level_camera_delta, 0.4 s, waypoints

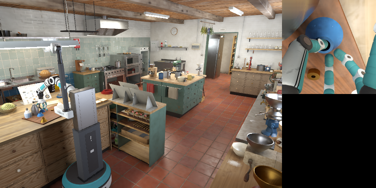R -1353 924 2320, 0 100 0, 32 0 95, 19, tips 0 -17 146, 113 -36 129, 10 14 146, -10 14 146, -111 -36 131. Base. Camera 975, 0 30 96, 100 0 0

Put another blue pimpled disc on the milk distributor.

R500501500500500500492t500504500i500500500m498496500r502496500l498499498 B500500500
